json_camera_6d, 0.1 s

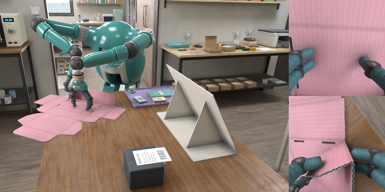R -429 -22 1360, -13 99 10, 36 -4 93, 42, tips 0 -31 129, 12 29 130, -12 29 131. L -343 53 1246, -1 93 36, -93 -14 34, 72, tips 0 45 144, 12 -44 146, -12 -45 146. Base. Camera 545, 2 -93 -38
{"right": {"position": [-0.429, -0.022, 1.360], "rotation": [-0.925, -0.152, 0.349, 0.359, -0.044, 0.932], "gripper": 0.042, "thumb": [0.000, -0.031, 0.129], "index": [0.012, 0.029, 0.130], "middle": [-0.012, 0.029, 0.131]}, "left": {"position": [-0.343, 0.053, 1.246], "rotation": [-0.373, 0.332, -0.866, -0.928, -0.143, 0.345], "gripper": 0.072, "thumb": [0.000, 0.045, 0.144], "index": [0.012, -0.044, 0.146], "middle": [-0.012, -0.045, 0.146]}, "base": [0.000, 0.000, 0.000]}

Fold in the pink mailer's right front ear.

{"right": {"position": [-0.430, -0.020, 1.359], "rotation": [-0.925, -0.151, 0.348, 0.358, -0.046, 0.933], "gripper": 0.042, "thumb": [0.000, -0.031, 0.129], "index": [0.012, 0.028, 0.130], "middle": [-0.012, 0.028, 0.131]}, "left": {"position": [-0.340, 0.071, 1.256], "rotation": [-0.368, 0.344, -0.864, -0.930, -0.136, 0.342], "gripper": 0.070, "thumb": [0.000, 0.044, 0.146], "index": [0.012, -0.043, 0.147], "middle": [-0.012, -0.044, 0.147]}, "base": [0.000, 0.000, 0.000]}
